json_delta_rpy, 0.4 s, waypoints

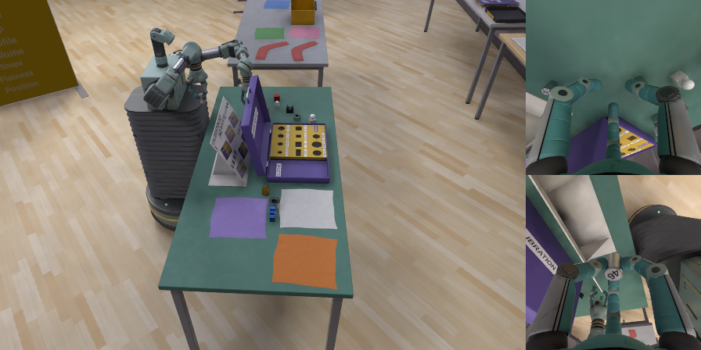R 300 -301 340, 5 0 -100, -65 76 -3, 20, tips 0 -18 146, 16 10 147, -15 9 146. L 510 25 103, 10 0 -100, 24 97 3, 40, tips 0 28 146, 24 -14 147, -24 -14 147. Base. Camera 764 -2053 1354, -8 75 -66, 100 7 -4

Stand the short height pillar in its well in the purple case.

{"right": {"position": {"x": -0.2, "y": 0.1, "z": 0.6}, "grip": 0.04, "thumb": {"thumb_x": 1.0, "thumb_y": 12.8, "thumb_z": -6.0}, "index": {"index_x": -18.0, "index_y": -13.0, "index_z": -11.0}, "middle": {"middle_x": 13.9, "middle_y": -6.1, "middle_z": -7.0}}, "left": {"position": {"x": -73.7, "y": -98.0, "z": -16.1}, "rotation": {"roll": -0.5, "pitch": 5.8, "yaw": 7.8}, "grip": 0.29, "thumb": {"thumb_x": 0.0, "thumb_y": -0.1, "thumb_z": 0.0}, "index": {"index_x": 0.2, "index_y": -0.3, "index_z": 0.1}, "middle": {"middle_x": -0.4, "middle_y": -0.3, "middle_z": 0.5}}, "base": {"forward": 0.1, "left": 0.0, "turn_left": 0.0}}
